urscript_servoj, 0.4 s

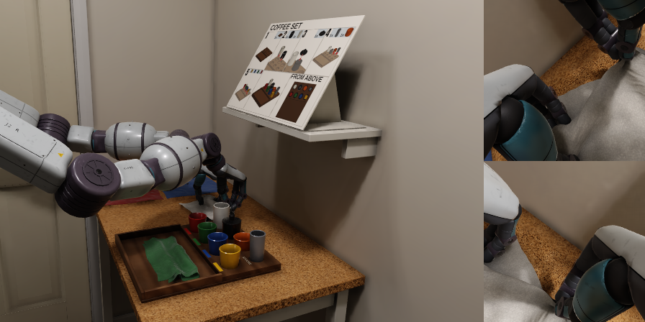R joints 63 20 -46 66 25 -63 34, 912 -146 58, 0 0 -100, 100 -3 0, 0, tips 20 49 153, 26 63 154, 6 60 153. L joints 65 9 -47 54 36 -53 6, 913 -1 27, 0 0 -100, -91 41 0, 41, tips 21 -26 153, 30 -87 155, 6 -88 154. Torso joints 537. Base. Camera 190 -1264 570, 55 80 -26, 83 -56 4
servoj([1.1045, 0.3500, -0.8044, 1.1445, 0.4318, -1.0971, 0.5996]) # right
rq_move(255) # right
set_thumb([0.020, 0.049, 0.153]) # right
set_index([0.026, 0.063, 0.154]) # right
set_middle([0.006, 0.060, 0.153]) # right
servoj([1.1415, 0.1599, -0.8189, 0.9374, 0.6301, -0.9321, 0.1069]) # left
rq_move(168) # left
set_thumb([0.021, -0.026, 0.153]) # left
set_index([0.030, -0.087, 0.155]) # left
set_middle([0.006, -0.088, 0.154]) # left
set_torso([0.537])
set_base([0.000, 0.000, 0.0000])

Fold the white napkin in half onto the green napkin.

set_thumb([0.025, 0.077, 0.141]) # right
set_index([0.029, 0.045, 0.146]) # right
set_middle([0.007, 0.053, 0.149]) # right
rq_move(198) # left
set_thumb([0.021, -0.033, 0.153]) # left
set_index([0.030, -0.078, 0.155]) # left
set_middle([0.006, -0.080, 0.154]) # left
set_base([0.000, 0.000, 0.0001])
